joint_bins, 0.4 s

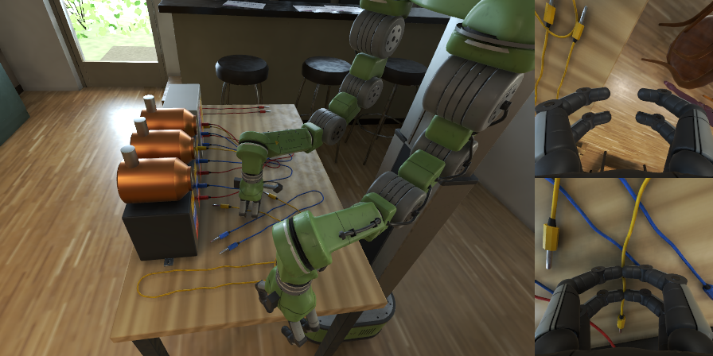R joints -32 -3 47 60 133 130 90, 454 37 9, 0 0 -100, 26 96 0, 0, tips 18 -7 131, 18 5 131, -18 7 131, -18 -7 131. L joints 31 -21 77 57 119 148 28, 420 401 99, 0 0 -100, -49 87 0, 34, tips 18 24 131, 18 -25 131, -18 -25 130, -18 25 131. Torso joints 702. Base. Camera 519 620 672, -14 -74 -66, -99 13 6

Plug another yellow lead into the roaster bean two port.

117 123 128 131 130 125 162 0 128 128 128 128 128 128 128 128 128 128 128 128 128 128 127 128 128 128 128 67 128 128 128 128 128 128 128 128 128 128 128 128 129 128 128 128
